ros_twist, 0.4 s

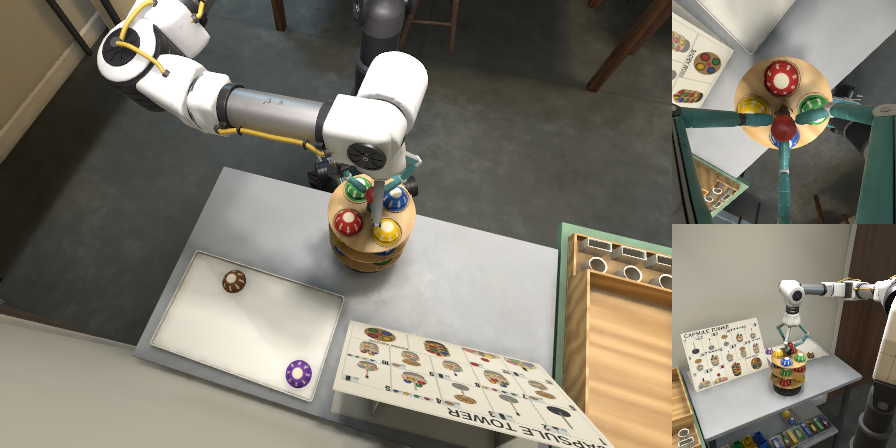R 452 -173 229, 0 0 -100, -94 33 0, 34, tips 0 -23 167, 20 12 167, -20 12 167. Base. Camera 764 -328 879, -40 10 -91, 27 96 -1

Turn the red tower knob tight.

twist: {linear: {x: -0.001, y: 0.000, z: 0.000}, angular: {x: 0.00, y: 0.00, z: 2.08}}
gripper: {position: 0.034}
thumb: {thumb_x: 0.000, thumb_y: -0.003, thumb_z: 0.001}
index: {index_x: 0.000, index_y: 0.000, index_z: 0.000}
middle: {middle_x: -0.003, middle_y: 0.002, middle_z: 0.000}
cmd_vel: {linear: {x: 0.000, y: 0.000}, angular: {z: 0.000}}
